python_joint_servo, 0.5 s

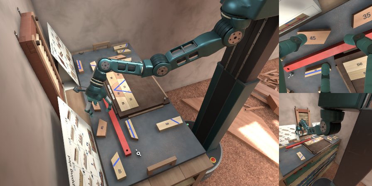R joints 10 60 47 30 -74 135, 718 -59 150, 7 2 -100, -82 -56 -7, 77, tips 0 -47 153, 41 23 153, -41 23 153. Torso joints 707. Base. Camera 752 558 872, -27 -64 -72, -92 38 1
arm.servo_j([0.183, 1.045, 0.828, 0.518, -1.300, 2.362])
arm.gripper.move(0.077)
arm.move_thumb(0.000, -0.047, 0.153)
arm.move_index(0.041, 0.023, 0.153)
arm.move_middle(-0.041, 0.023, 0.153)
torso.move(0.707)
base.move(0.000, 0.000, 0.000)

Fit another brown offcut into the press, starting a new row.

arm.servo_j([0.108, 1.079, 0.777, 0.516, -1.251, 2.347])
arm.gripper.move(0.078)
